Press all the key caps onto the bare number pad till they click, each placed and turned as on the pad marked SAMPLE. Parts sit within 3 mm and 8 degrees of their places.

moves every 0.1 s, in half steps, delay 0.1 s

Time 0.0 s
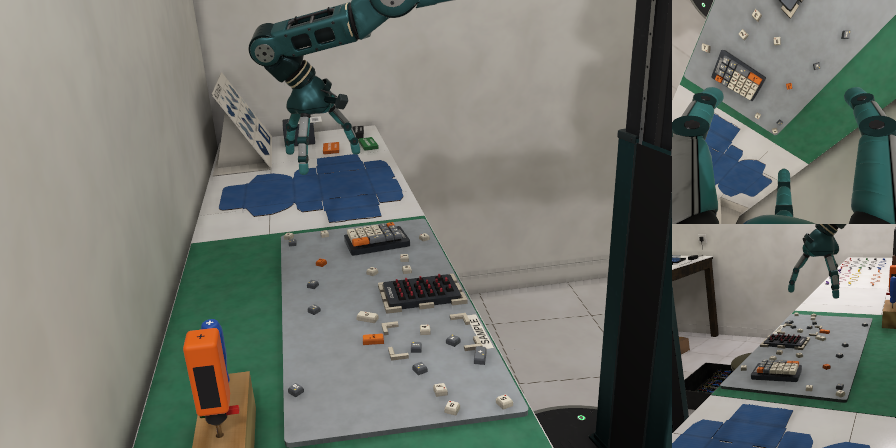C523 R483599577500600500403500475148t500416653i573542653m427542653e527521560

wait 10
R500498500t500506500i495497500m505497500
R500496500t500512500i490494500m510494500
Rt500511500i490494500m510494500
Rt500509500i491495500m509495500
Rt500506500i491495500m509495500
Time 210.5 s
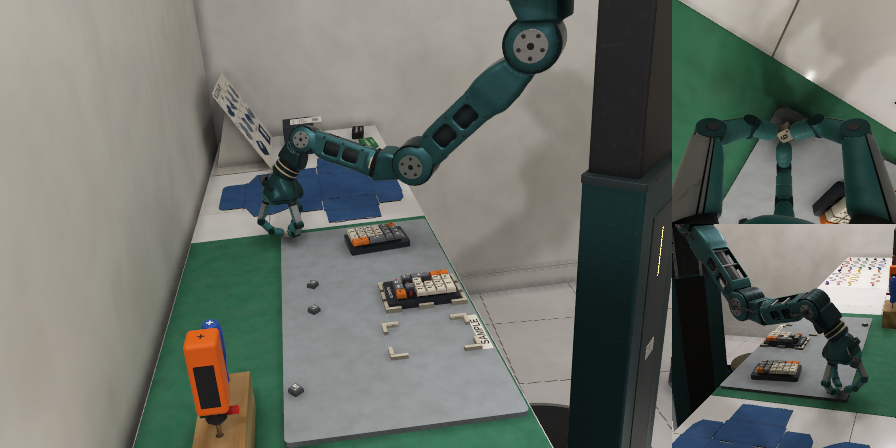C523 R459659614500600500600500507017t500483636i514508637m486508636e536612589

R500446500e500454502
R500448500e500456502
R500454500e500458500
R500460500e502460500
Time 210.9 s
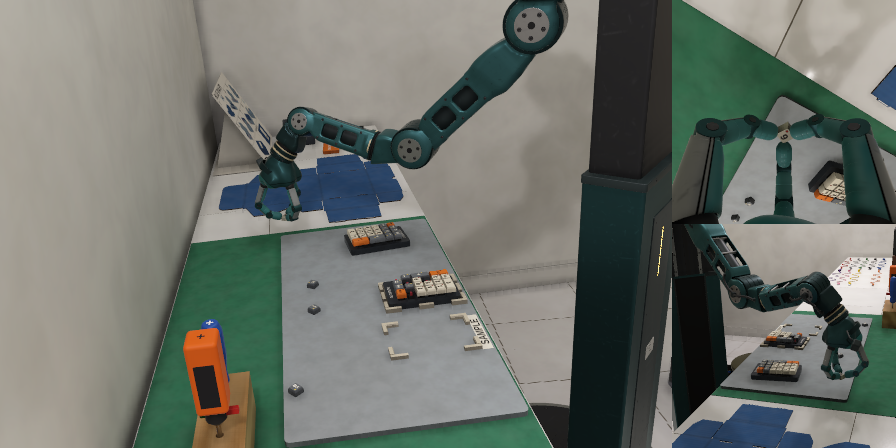C523 R459648614500600500600500507017t500483636i514508637m486508636e536602590

R500462500e502460500
R500462500e502460500
R500460500e500460500
R500458500e500460500
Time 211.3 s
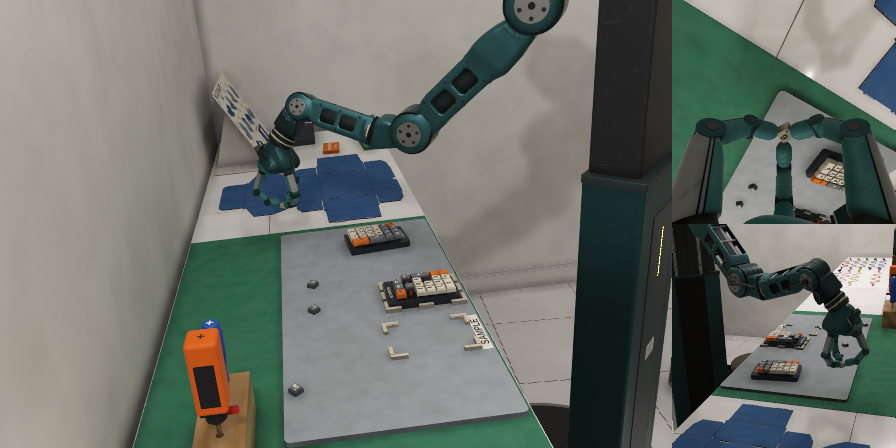C523 R459640614500600500600500507017t500483636i514508637m486508636e536594589

R500460500e502460500
R500462500e502460500
R500470500e502460500
R500484500e502472500
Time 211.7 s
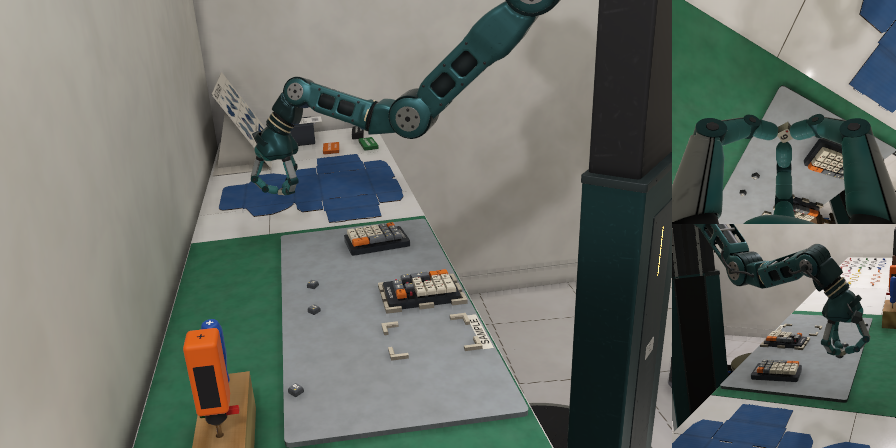C523 R459631614500600500600500507017t500483636i514508637m486508636e536586589

hold
hold
hold
hold
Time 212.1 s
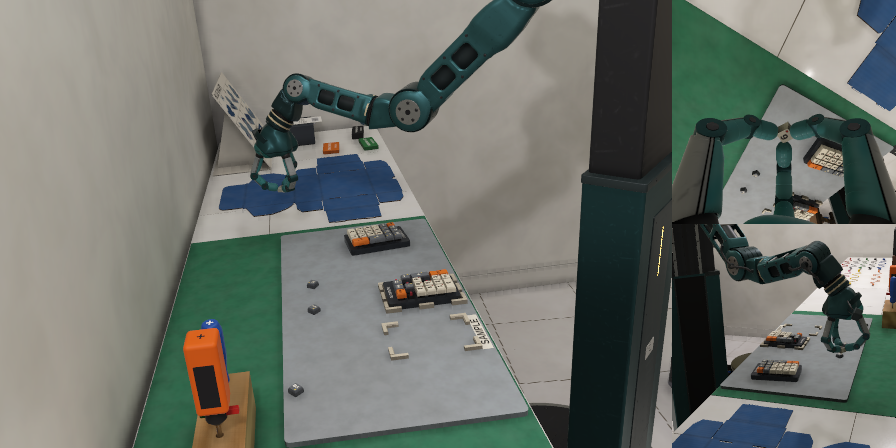C523 R459631614500600500600500507017t500483636i514508637m486508636e536582589

R502498498500488502500
R509500493498472502500
R523504479498450500500
R536506463496428499500
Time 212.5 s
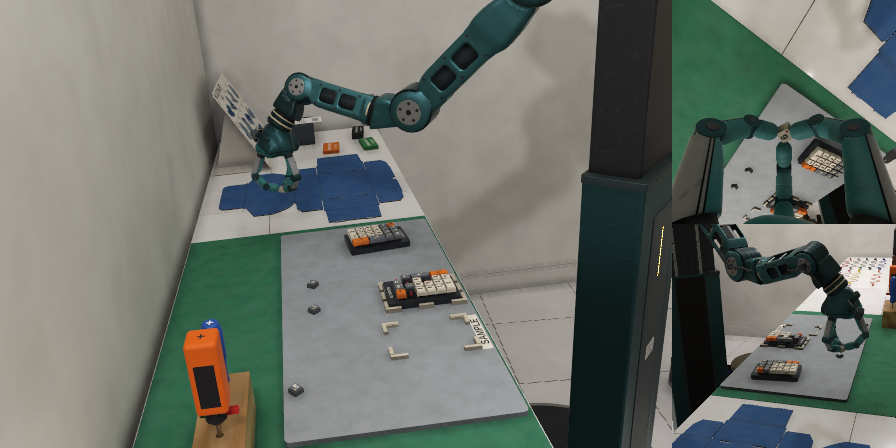C523 R460631613500600499598500520017t500483636i514508637m486508636e537582590

R554510443498410500500
R566514430504398503500
R574516421511394510500
R574514421518394517500
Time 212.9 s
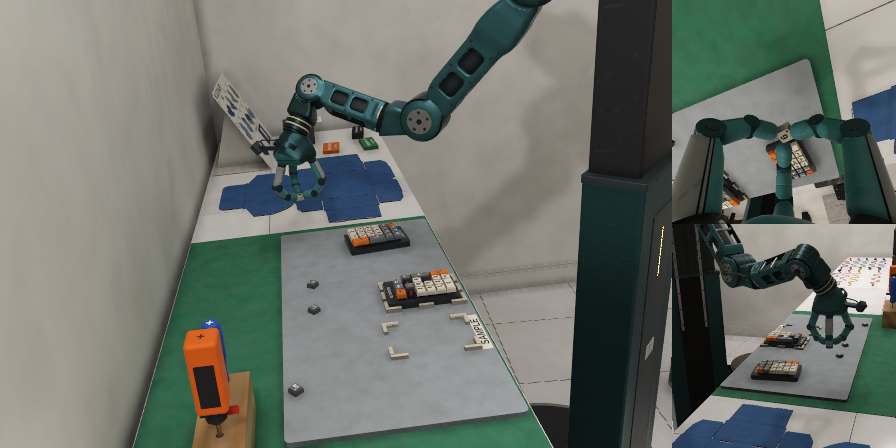C523 R471633601498600501565500576017t500483636i514508637m486508636e542587588

R571516425527400524500
R567516429536404529500
R561516436544406534500
R555516441548410535500
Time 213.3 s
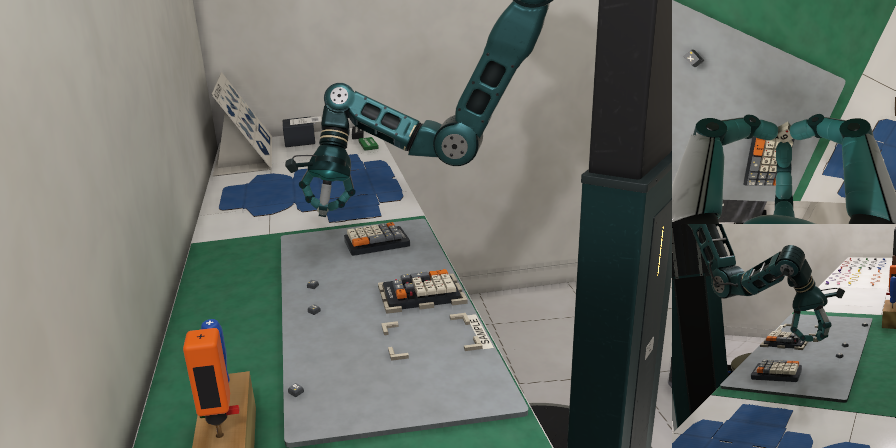C523 R484636586473595514501485599017t500483636i514508637m486508636e557599578

R552516447548410531500
R549514452551410527500
R544512458552408521500
R542510459552406515500
